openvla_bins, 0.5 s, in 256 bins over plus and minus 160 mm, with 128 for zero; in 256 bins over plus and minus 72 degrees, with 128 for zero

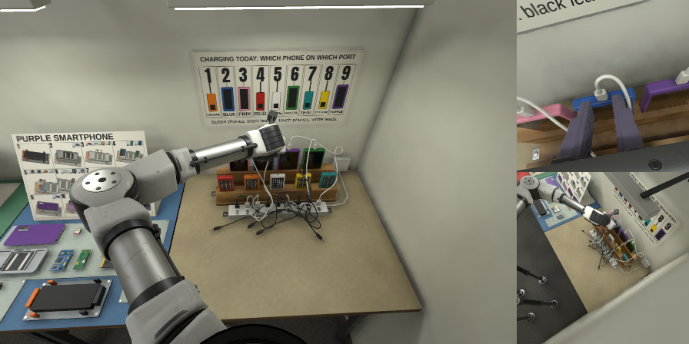R 20 -76 831, -3 1 100, 100 -4 3, 22. Base. Head -3 44. Camera 725, 0 -72 -69

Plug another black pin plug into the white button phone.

130 145 82 98 144 147 98 128 128 128 128 128
